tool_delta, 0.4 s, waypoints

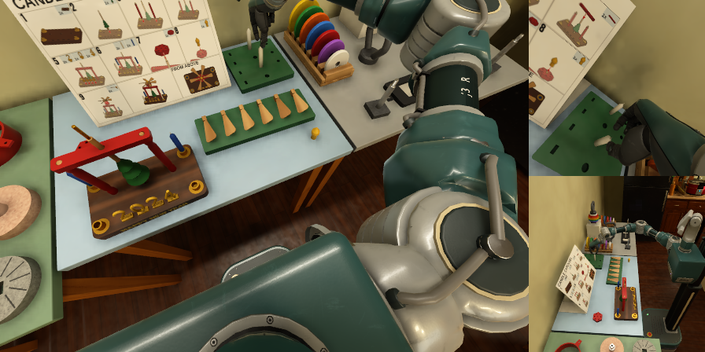R -14 397 631, 0 100 -1, -42 1 91, 12, tips 15 28 124, 15 66 126, 6 44 74, -10 41 66, -21 39 60. Base. Camera 1325, 0 91 41, 100 0 0

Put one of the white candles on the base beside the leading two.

R500499535500500499494t500505499i500495499m500500499r500500499l500500498 B500499500
